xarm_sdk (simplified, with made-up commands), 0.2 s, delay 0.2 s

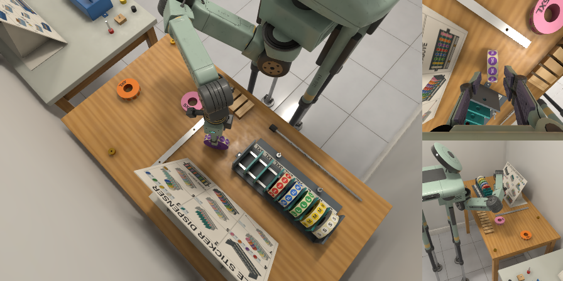R 554 34 122, 0 0 -100, -86 -51 0, 46. Base. Camera 768 251 904, -22 -26 -94, -70 72 -3
arm.set_servo_cartesian([554.2, 34.5, 122.3, 179.9, 0.1, -59.7])
arm.set_gripper_position(323)
base.move(0.0, 0.0, 0.0)

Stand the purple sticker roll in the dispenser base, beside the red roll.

arm.set_servo_cartesian([554.3, 35.7, 101.1, 179.9, 0.1, -59.2])
arm.set_gripper_position(324)
base.move(-0.1, 0.1, 0.0)
